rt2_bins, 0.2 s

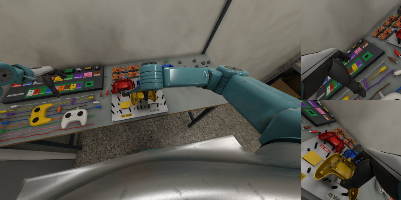R 428 -42 110, -6 0 -100, 100 -4 -6, 39, tips 15 10 124, 15 84 126, 6 45 62. L 529 360 141, 0 0 -100, -100 0 0, 96, tips 15 12 123, 21 -106 124, 4 -106 125. Base. Camera 140 -13 530, 50 -10 -86, -19 -98 0

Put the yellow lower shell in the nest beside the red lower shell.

0 130 166 129 128 124 127 191 128 128 128 128 128 128 128 128 128 128 128 128 128 128 128 0 128 128 128 128 128 128 128 128 128 128 128 128
